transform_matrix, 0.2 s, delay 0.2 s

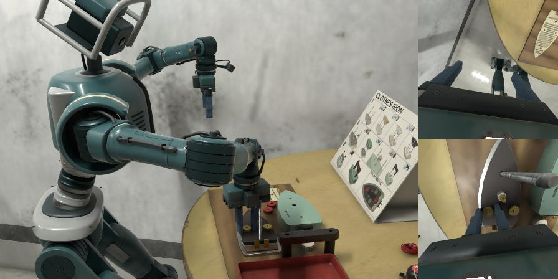R 387 -179 830, 0 0 -100, 98 20 0, 28. L 341 297 1008, 0 1 -100, 0 -100 -1, 110. Base. Camera 203 -1235 1467, 9 93 -35, 99 -10 -4
right matrix: -0.198 0.980 0.002 0.387 0.980 0.198 0.000 -0.179 -0.001 0.002 -1.000 0.830; gripper: 0.028
left matrix: 1.000 -0.001 -0.003 0.341 -0.001 -1.000 0.006 0.297 -0.003 -0.006 -1.000 1.008; gripper: 0.110
base: 0.000 0.000 0.000

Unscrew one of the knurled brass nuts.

right matrix: 0.191 0.982 -0.004 0.388 0.982 -0.191 0.005 -0.179 0.004 -0.005 -1.000 0.831; gripper: 0.000
left matrix: 1.000 -0.001 -0.003 0.340 -0.001 -1.000 0.006 0.297 -0.003 -0.006 -1.000 1.008
